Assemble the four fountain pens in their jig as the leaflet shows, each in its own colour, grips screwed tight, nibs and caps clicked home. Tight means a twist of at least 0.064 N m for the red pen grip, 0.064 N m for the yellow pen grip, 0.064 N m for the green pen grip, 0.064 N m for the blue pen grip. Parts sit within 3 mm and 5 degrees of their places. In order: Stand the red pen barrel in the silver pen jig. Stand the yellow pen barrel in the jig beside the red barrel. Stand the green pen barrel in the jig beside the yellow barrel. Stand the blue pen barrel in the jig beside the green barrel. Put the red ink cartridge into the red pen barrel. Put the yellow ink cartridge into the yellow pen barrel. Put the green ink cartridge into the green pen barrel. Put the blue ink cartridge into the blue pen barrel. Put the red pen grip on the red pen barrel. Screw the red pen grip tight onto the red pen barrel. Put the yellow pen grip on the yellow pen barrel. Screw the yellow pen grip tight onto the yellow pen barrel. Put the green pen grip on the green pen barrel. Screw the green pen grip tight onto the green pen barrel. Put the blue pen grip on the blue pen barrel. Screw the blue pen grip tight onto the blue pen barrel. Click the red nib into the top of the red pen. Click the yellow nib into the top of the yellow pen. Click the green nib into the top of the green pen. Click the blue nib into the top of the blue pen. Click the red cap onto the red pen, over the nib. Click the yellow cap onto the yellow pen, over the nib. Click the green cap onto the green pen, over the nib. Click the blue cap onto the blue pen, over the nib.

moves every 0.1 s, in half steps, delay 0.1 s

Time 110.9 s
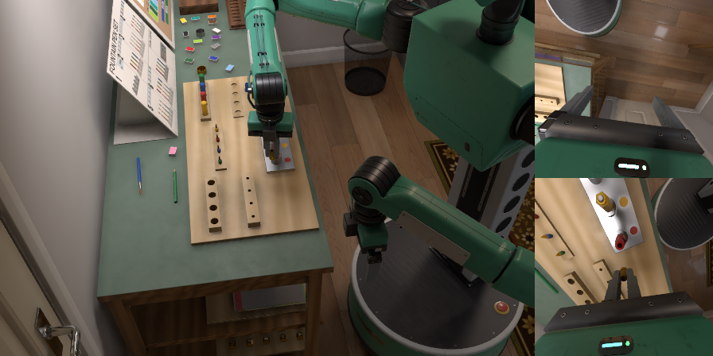C547 R493778530500600499600500496012e493713622 L537749425500600500510500401110e614712374

R503456532500402500500e518486528
R504460534502404499500e518488532
R503468541502402499500e523496535 Le496506499
R503480547500402500500e529498542
R504492551500402500500e532508547
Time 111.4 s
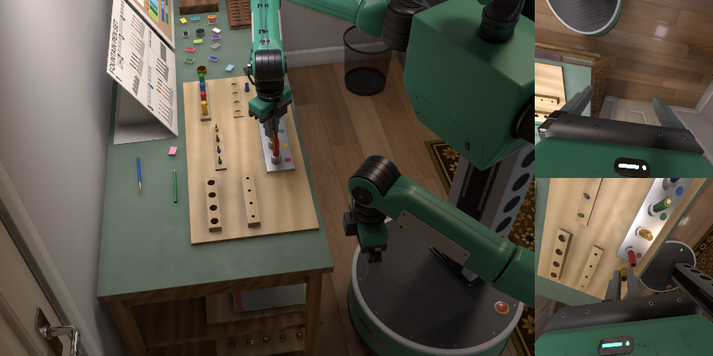C547 R493769540500600499565500576012e499710631 L537749425500600500510500401110e614712374

R504496551500404500500e534508546
R504504551500404500500e535506544
R504510551500402500500e537506543
R503510547501402502500
R503512541501402502500
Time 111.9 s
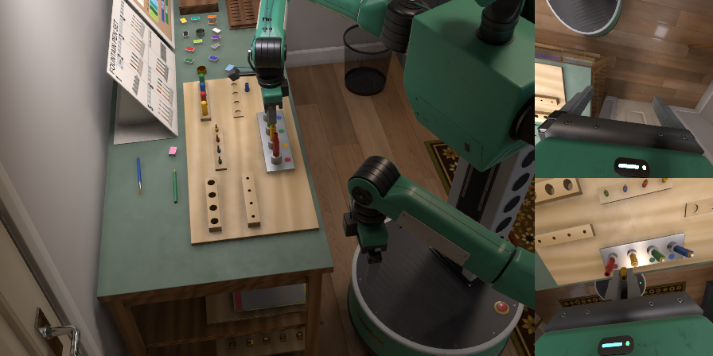C547 R494770553500600499483501599012e509712644 L537749425500600500510500401110e614713374

R504514528500402500500
R504516513500410500500
R501510504501442502500
hold
hold
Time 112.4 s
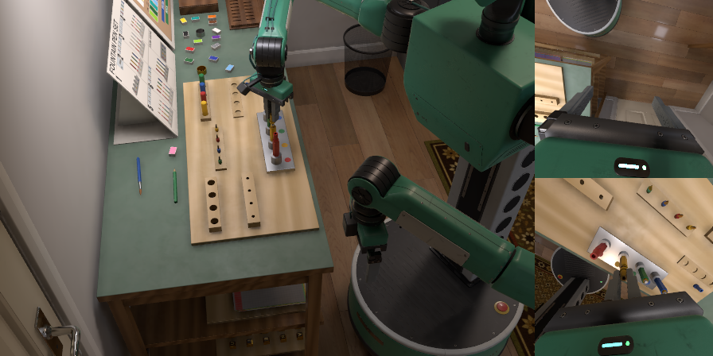C547 R494774559499600500423500564012e514714649 L537749425500600500510500401110e614713374

R504498501500500500500
hold
R502506499501500498500
R501512498
R501512498
